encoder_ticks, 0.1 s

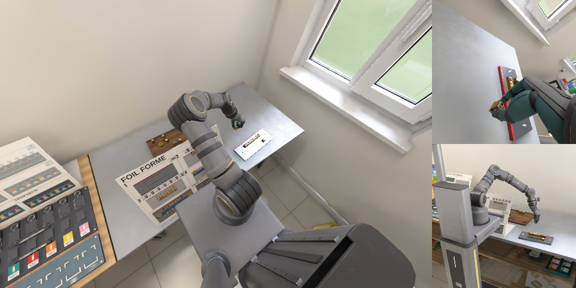R joints -10 59 -53 97 19 47 89, 386 -288 82, 8 9 -99, -64 -76 -12, 6, tips 14 26 105, 13 51 106, 5 37 57. Torso joints 588. Base. Head -34 58. Camera -3 119 766, 44 -30 -84, -57 -82 0
1939,2718,1449,3153,2261,2586,3058,6,14,26,105,13,51,106,5,37,57,588,0,0,2048,1656,2703

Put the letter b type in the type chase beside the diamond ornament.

2058,2756,1428,3125,2325,2684,3158,0,14,33,103,14,44,104,5,37,57,588,0,0,2048,1656,2702
